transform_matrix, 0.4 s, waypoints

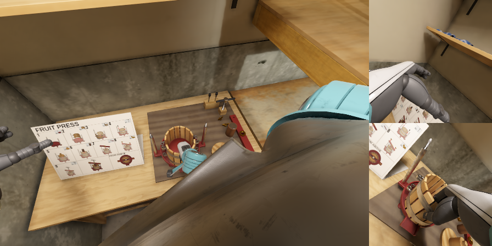R 293 -224 149, -1 0 -100, 89 -46 -1, 2, tips 16 39 124, 21 55 125, 5 56 125. L 432 120 525, 55 -77 -32, -81 -59 1, 96, tips 15 12 123, 21 -106 124, 4 -106 125. Base. Head -39 55. Camera 69 -46 836, 44 -36 -82, -63 -77 0
right matrix: 0.457 0.889 -0.006 0.293 0.889 -0.457 0.002 -0.224 -0.001 -0.006 -1.000 0.149; gripper: 0.002; thumb: 0.016 0.039 0.124; index: 0.021 0.055 0.125; middle: 0.005 0.056 0.125
left matrix: 0.192 -0.810 0.554 0.432 -0.256 -0.586 -0.769 0.120 0.947 0.006 -0.320 0.525; gripper: 0.096; thumb: 0.015 0.012 0.123; index: 0.021 -0.106 0.124; middle: 0.004 -0.106 0.125
base: 0.000 0.000 0.000
head: -0.686 0.961

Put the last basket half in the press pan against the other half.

right matrix: 0.445 0.896 -0.001 0.301 0.896 -0.445 0.000 -0.227 0.000 -0.001 -1.000 0.133; gripper: 0.000; thumb: 0.019 0.068 0.109; index: 0.020 0.036 0.116; middle: 0.005 0.046 0.120
head: -0.685 0.961
